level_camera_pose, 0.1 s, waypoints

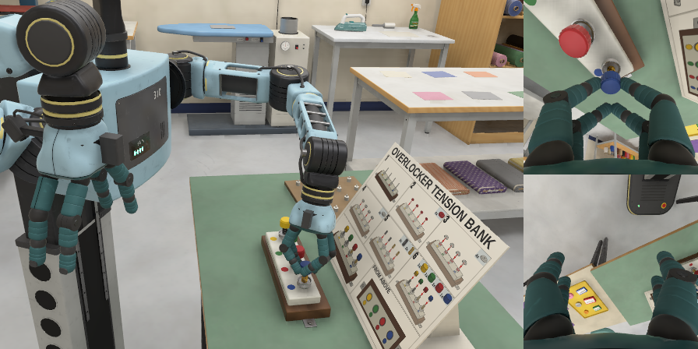R -191 312 481, 0 100 0, 28 0 96, 112, tips 19 -66 131, 19 66 131, -19 66 131, -19 -66 131. L 108 558 750, -11 97 -23, 91 1 -42, 19, tips 19 17 131, 19 -18 131, -19 -5 127, -19 7 127. Base. Camera 660, 2 44 90, 100 -5 0
R452578370500600500528500596112t500500500i500500500m500500500r500500500 L527640437489597477591501458019t500500500i500500500m500500500r500500500 B500500500

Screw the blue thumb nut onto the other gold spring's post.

R452578371500600500528500596112 L525639441474597500501500400004t500487495i500520492m500506497r500494497
